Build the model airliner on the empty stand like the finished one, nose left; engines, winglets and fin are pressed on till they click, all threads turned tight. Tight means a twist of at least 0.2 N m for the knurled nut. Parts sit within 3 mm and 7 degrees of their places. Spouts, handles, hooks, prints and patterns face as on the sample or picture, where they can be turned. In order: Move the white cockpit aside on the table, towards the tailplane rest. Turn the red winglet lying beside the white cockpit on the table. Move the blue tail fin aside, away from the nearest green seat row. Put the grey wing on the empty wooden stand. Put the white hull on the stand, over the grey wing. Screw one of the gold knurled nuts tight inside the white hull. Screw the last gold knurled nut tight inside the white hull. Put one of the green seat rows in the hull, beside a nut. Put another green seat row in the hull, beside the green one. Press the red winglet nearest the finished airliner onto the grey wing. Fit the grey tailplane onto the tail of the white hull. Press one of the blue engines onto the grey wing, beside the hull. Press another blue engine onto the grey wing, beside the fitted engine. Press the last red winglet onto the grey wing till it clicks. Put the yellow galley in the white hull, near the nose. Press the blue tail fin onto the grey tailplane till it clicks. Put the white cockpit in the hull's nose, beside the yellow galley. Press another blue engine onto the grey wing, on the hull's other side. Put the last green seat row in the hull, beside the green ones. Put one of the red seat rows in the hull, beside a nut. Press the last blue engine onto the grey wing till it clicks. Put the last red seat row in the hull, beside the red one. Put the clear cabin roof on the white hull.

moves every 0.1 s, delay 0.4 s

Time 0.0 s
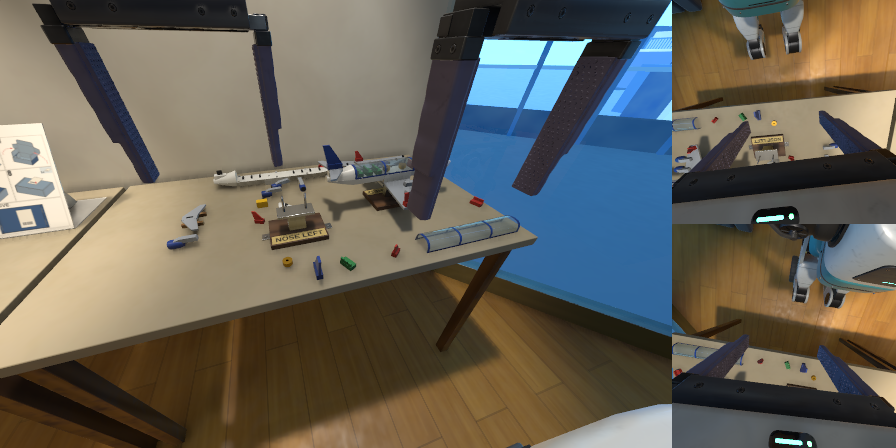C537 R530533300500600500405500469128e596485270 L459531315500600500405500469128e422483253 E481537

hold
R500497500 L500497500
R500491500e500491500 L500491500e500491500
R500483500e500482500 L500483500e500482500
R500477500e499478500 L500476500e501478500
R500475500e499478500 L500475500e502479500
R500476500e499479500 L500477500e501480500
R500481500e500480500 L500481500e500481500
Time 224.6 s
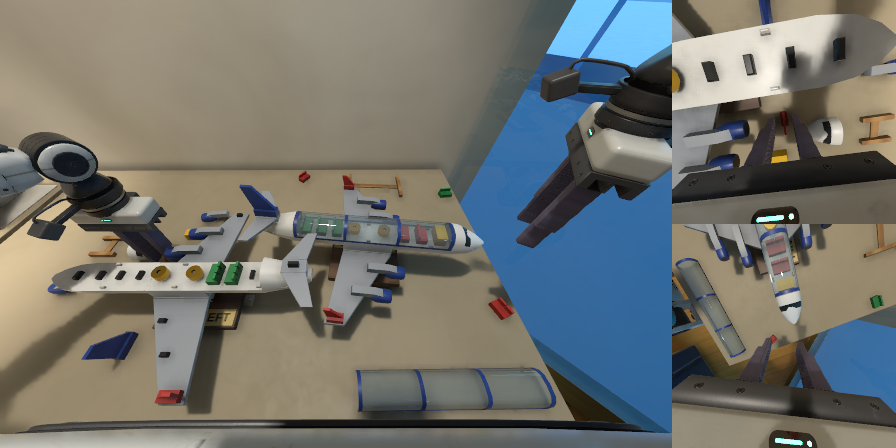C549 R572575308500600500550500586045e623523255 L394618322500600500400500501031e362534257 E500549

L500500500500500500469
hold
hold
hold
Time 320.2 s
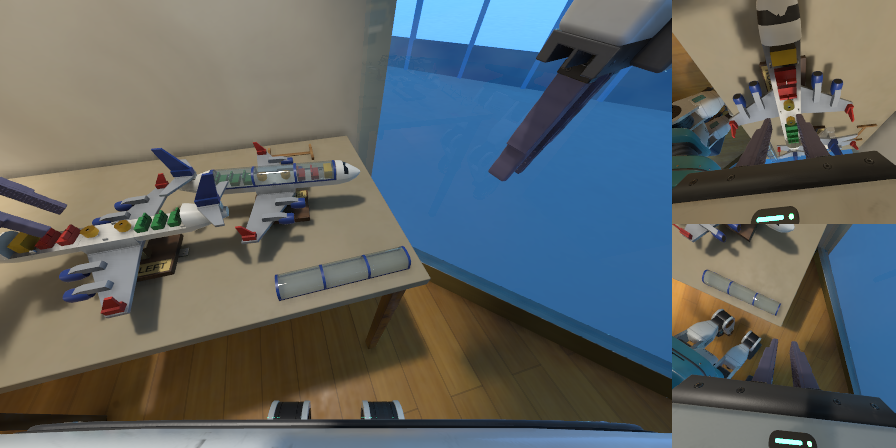C549 R551549313495600508587500550023e611508266 L373578319551585513476500597045e356537239 E500549

L562496499498500504500e504495516
L562498499498500504500e505493522
L562501499499500504500e507493526
L561505499499500504500
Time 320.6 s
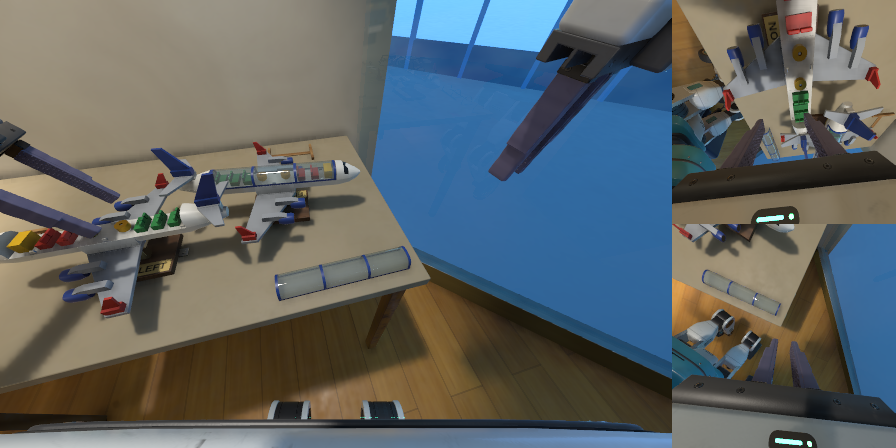C549 R551549313495600508587500550023e611508267 L401574318545589511476500597073e356537241 E500549

L561508500499500504500
L561511499498500503500
L560514499498500503500
L559516499499500504500e528493544
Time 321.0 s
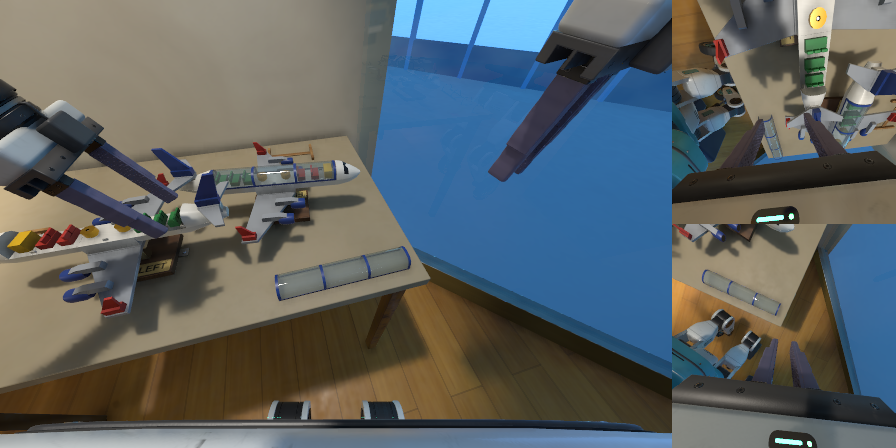C549 R551549313495600508587500550023e611508266 L428574317538592510476500597073e360533253 E500549

L558518499499500504500e534492544
L558520499499500504500e540496544
L557522499499500504500e546497542
L557522499499500504500e549498538
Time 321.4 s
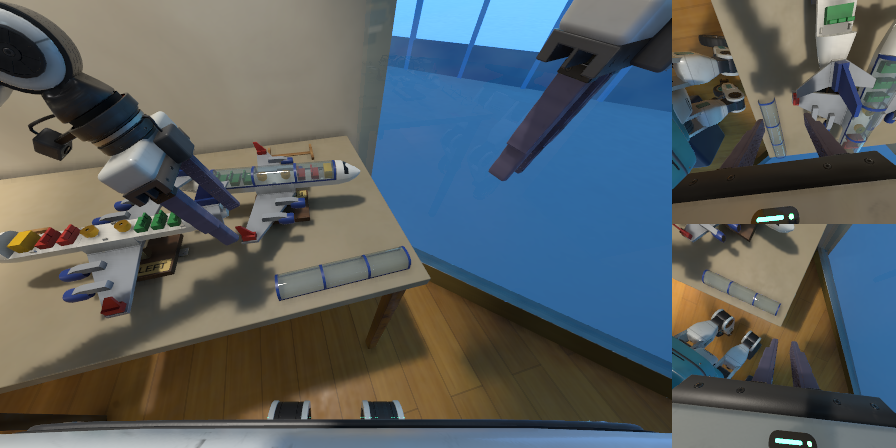C549 R551549313495600508587500550023e611508266 L455580317531595507476501597073e371531272 E500549

L557522500500500503500e554502534
L553525499499500503500e554505528
L540531499499500503500
L525534500
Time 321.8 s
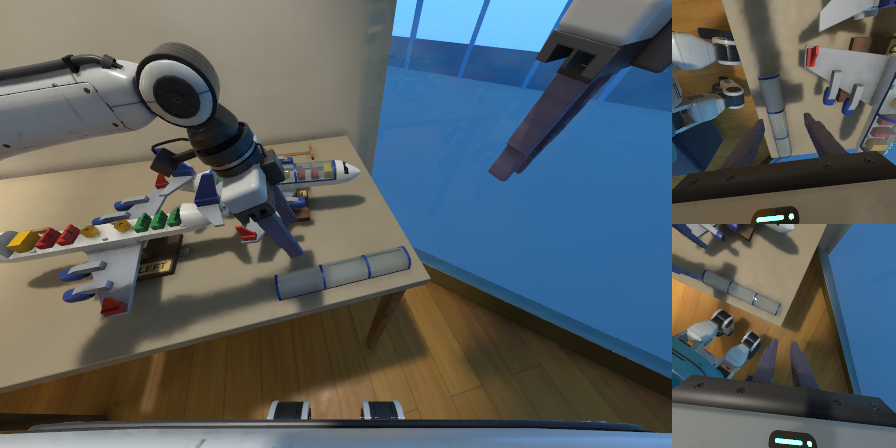C549 R551549313495600508587500550023e611508266 L480590316525597506476501597073e392529291 E500549

L511528501
L503519501
L500510501
hold
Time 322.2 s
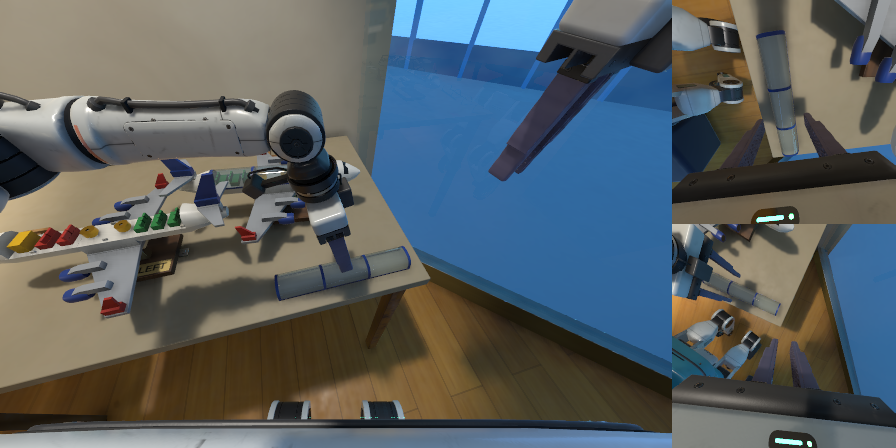C549 R551549313495600508587500550023e611508266 L499603315520598504476501597073e411533300 E500549

hold
hold
L499506500
L498513500
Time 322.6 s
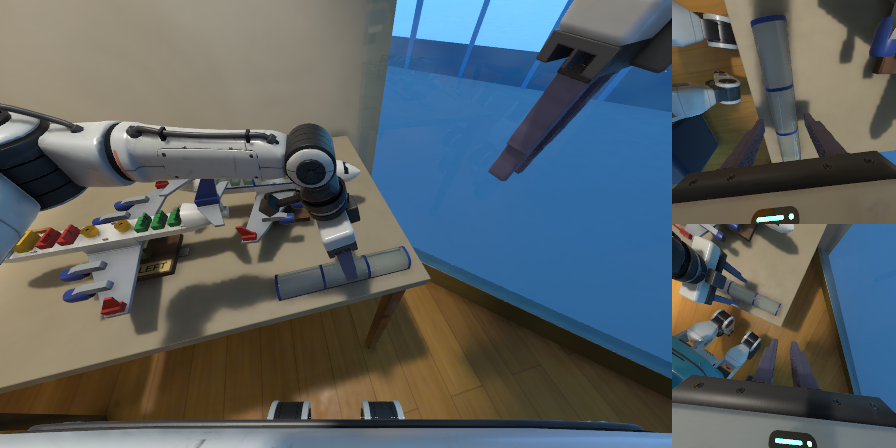C549 R551549313495600508587500550023e611508266 L499608315520598505476501597073e412536301 E500549

L499517500
L500518500501499500500
L500517500
L500514499e503502501
L500511500e501502500
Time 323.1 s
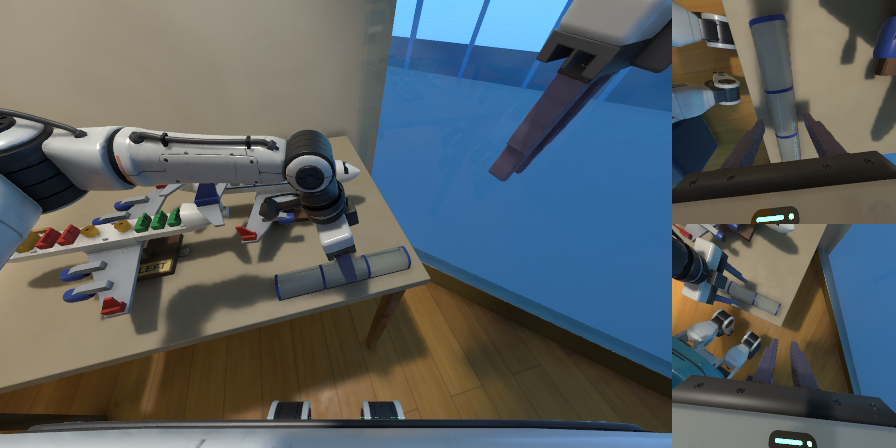C549 R551549313495600508587500550023e611508266 L499612315520598504476501597073e411539301 E500549

L500507500
L499504500
hold
hold
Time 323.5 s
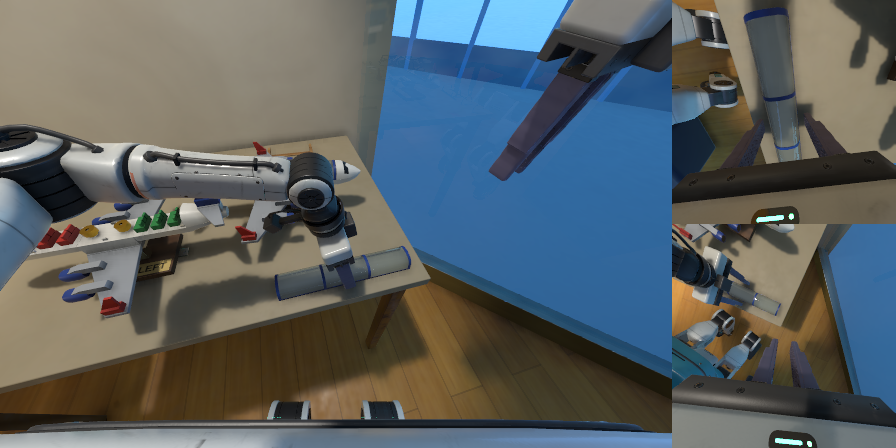C549 R551548313495600508587500550023e611508266 L499618315520598506475500597073e412540301 E500549

L501499500500500500478
hold
L500500500
hold
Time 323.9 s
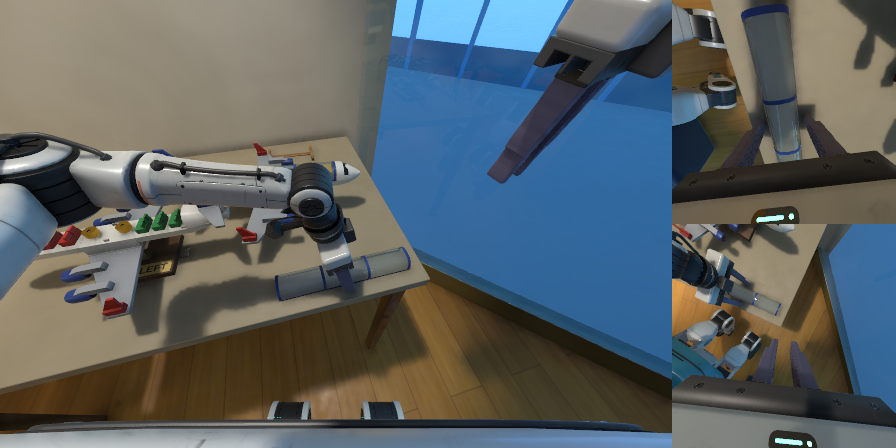C549 R551550313495600508587500550023e612509266 L499621315520598506475500597073e412543301 E500549

hold
hold
L500490500
L500478501
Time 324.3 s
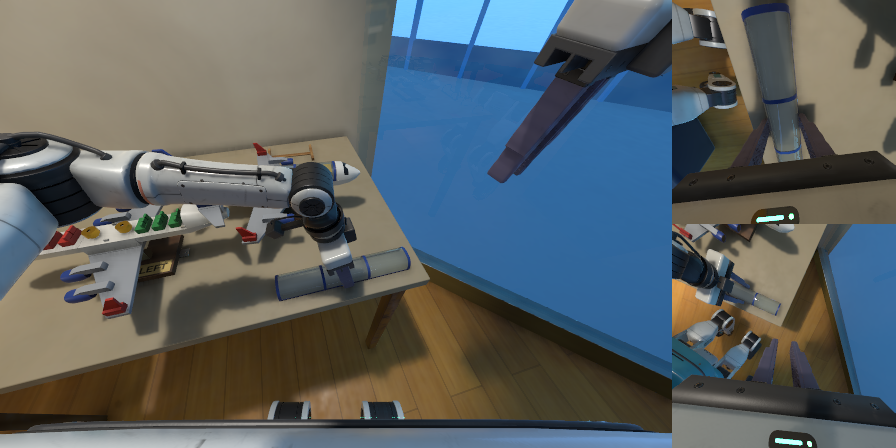C549 R551550313495600508587500550023e612509266 L499621315520598505475500597054e412543301 E500549

L500461501
L500447500
L500439499e499467497
L500438500e501466496
L497438500499498501500e501469495
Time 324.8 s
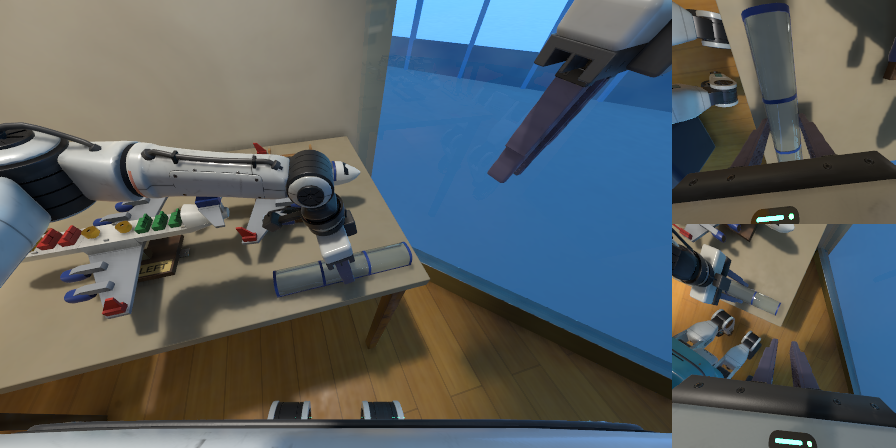C549 R551550313495600508587500550023e612509266 L499612315521598506475500597054e411538301 E500549

L491439501498494501500e498470493
L477445502496484501500e489473489
L464453503494474502500e482476486
L454467503493468503500e474482483
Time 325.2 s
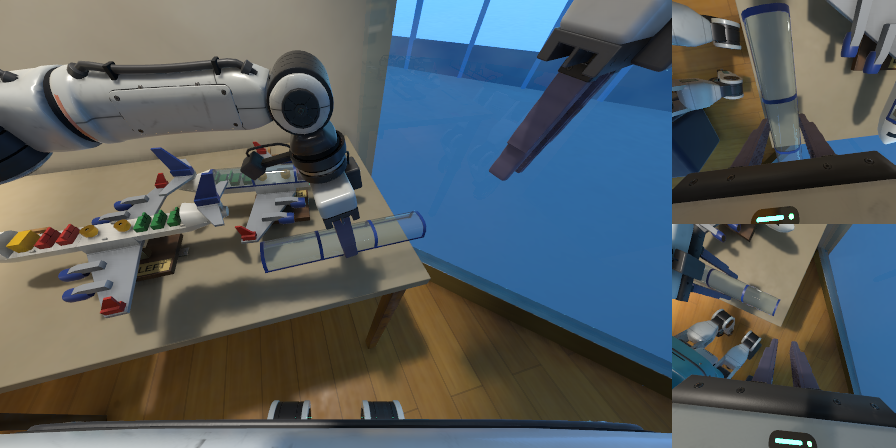C549 R551549313495600508587500550023e611508266 L498583315520598505474500596054e411523299 E500549

L449478503493464504500e472487482
L447485504494462504500e471491481
L447488504494462504500e472493480
L447491504495462504500
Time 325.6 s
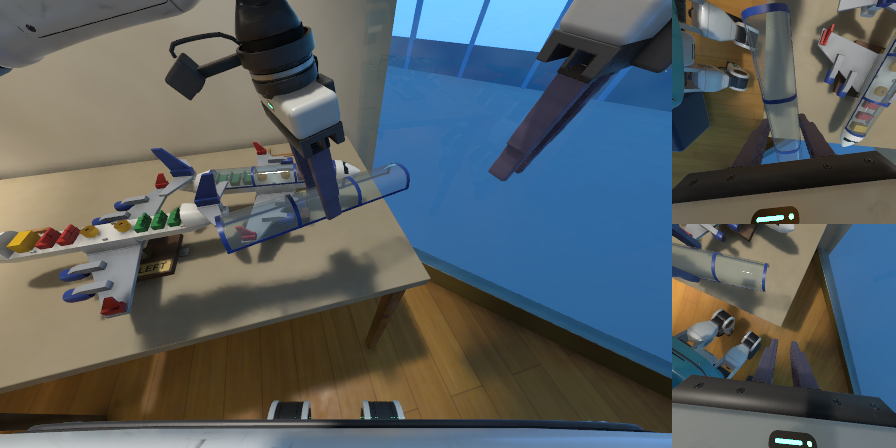C549 R551549313495600508587500550023e611508266 L484563317516599504442506581054e403513293 E500549

L447493504496462505500
L447495504496462505500
L447498504497462505500
L447502503498462505500e480500480
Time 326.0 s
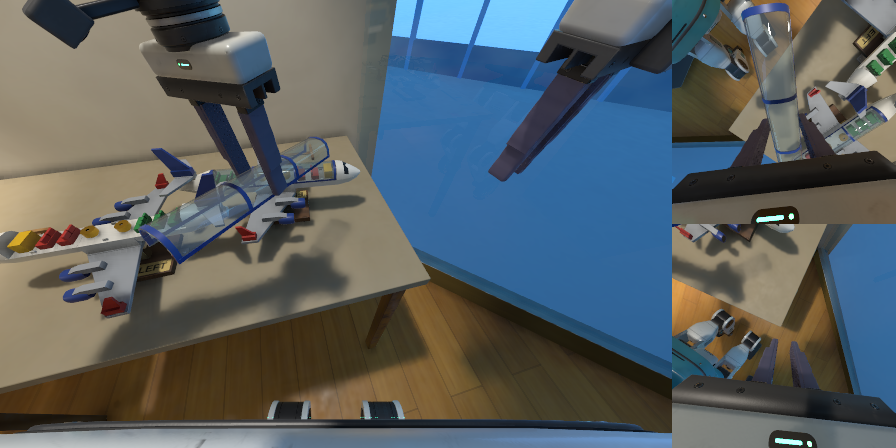C549 R551549313495600508587500550023e612509266 L460557318508600502406507534054e390510284 E500549

L447505503499462506500
L447508504500462506500
L447511504500462506500
L448514504501462506500
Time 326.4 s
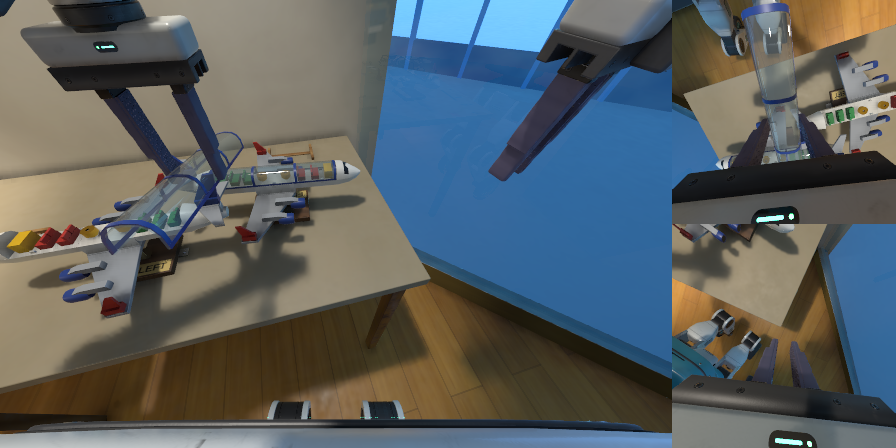C549 R551549313495600508587500550023e611508266 L437556320500600500403500475054e380510275 E500549

L448517503502462506500e485509483
L447520503503463506500e486509483
L447521504504463506500
L448521504504462507500
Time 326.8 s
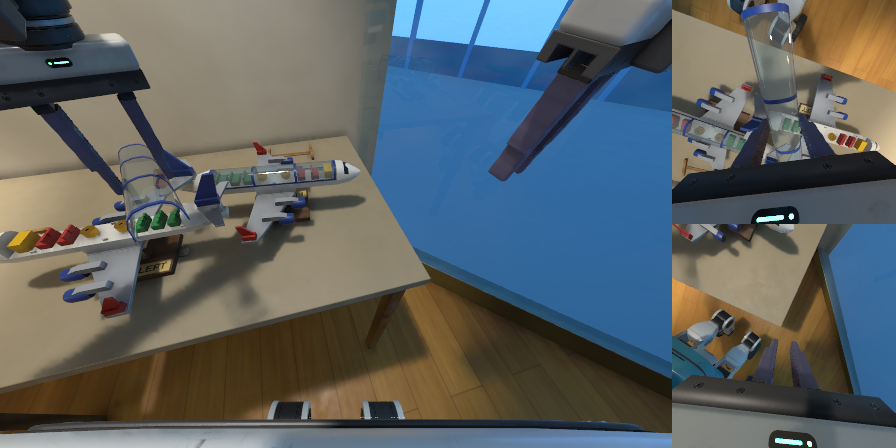C549 R551549313495600508587500550023e612509266 L413561322492600498434493425054e372514268 E500549

L449521504504464507500
L456521503504469506500
L467520502504476505500
L482518501503487503500
